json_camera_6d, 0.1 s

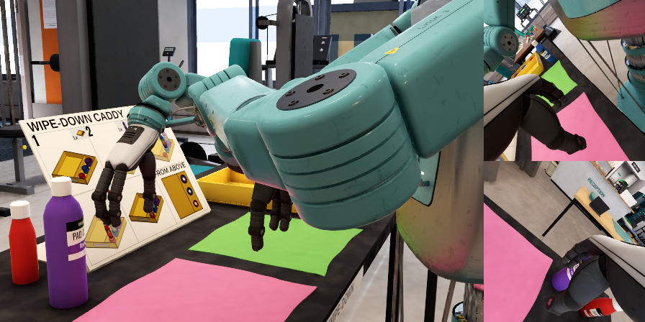R -177 80 847, -1 98 19, -49 16 -86, 68, tips 15 6 125, 21 88 126, 4 89 125. L 40 99 753, 1 98 21, -43 20 -88, 68, tips 15 -5 125, 21 -88 126, 4 -88 125. Base. Camera 384, 0 -98 -20
{"right": {"position": [-0.177, 0.080, 0.847], "rotation": [0.872, 0.101, -0.479, -0.490, 0.157, -0.858], "gripper": 0.068, "thumb": [0.015, 0.006, 0.125], "index": [0.021, 0.088, 0.126], "middle": [0.004, 0.089, 0.125]}, "left": {"position": [0.040, 0.099, 0.753], "rotation": [0.900, 0.086, -0.426, -0.435, 0.196, -0.879], "gripper": 0.068, "thumb": [0.015, -0.005, 0.125], "index": [0.021, -0.088, 0.126], "middle": [0.004, -0.088, 0.125]}, "base": [0.000, 0.000, 0.000]}

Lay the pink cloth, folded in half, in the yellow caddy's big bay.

{"right": {"position": [-0.177, 0.100, 0.850], "rotation": [0.872, 0.098, -0.480, -0.490, 0.159, -0.857], "gripper": 0.068, "thumb": [0.015, 0.005, 0.125], "index": [0.021, 0.088, 0.126], "middle": [0.004, 0.088, 0.125]}, "left": {"position": [0.040, 0.119, 0.758], "rotation": [0.901, 0.087, -0.426, -0.435, 0.196, -0.879], "gripper": 0.068, "thumb": [0.015, -0.005, 0.125], "index": [0.021, -0.088, 0.126], "middle": [0.004, -0.088, 0.125]}, "base": [0.000, 0.000, 0.000]}
